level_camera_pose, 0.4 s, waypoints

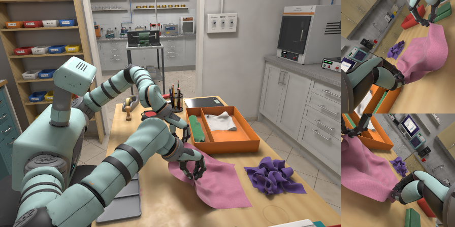R 52 438 517, 8 100 1, 95 -8 30, 0, tips 12 34 103, 17 45 104, 4 46 104. L 25 439 707, 8 100 1, -96 7 27, 0, tips 13 -33 104, 18 -44 105, 3 -45 105. Base. Camera 1448, -1 41 91, 100 3 0
R513609379508600501595492530000t500500500i500500500m500500500 L506610427508600501404507527000t500500500i500500500m500500500 B500500500

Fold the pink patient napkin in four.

R509604380511599501595489530000t501505498i500495498 L502604434511599502404510526000t501491497i500506498m500502499
